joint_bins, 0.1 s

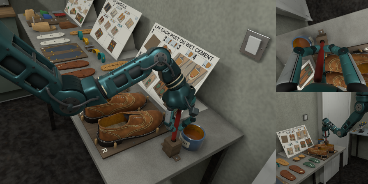R joints 30 32 84 -27 -79 -152, 506 -325 1019, -2 -13 -99, -44 89 -10, 9, tips 0 -15 151, 11 6 150, -11 6 150. Torso joints 790. Base. Camera 1 -524 1521, 66 47 -59, 63 -77 9

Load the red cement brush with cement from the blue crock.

128 129 131 128 124 126 13 128 128 128 128 128 128 128 128 128 128 128 128 128
